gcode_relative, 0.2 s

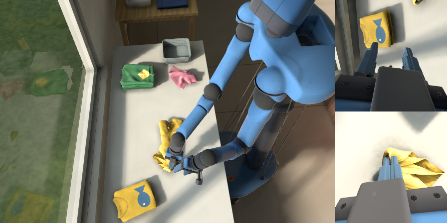R 521 265 55, 22 26 -94, 95 -28 14, 3. L 472 385 258, 57 -10 -82, -82 5 -57, 49. Base. Camera 497 988 1676, 1 -56 -83, -100 4 -5

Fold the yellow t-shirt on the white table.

T1 G91 G1 X0.6 Y1.3 Z-0.5 A0.0 B0.0 C0.0 S0.0
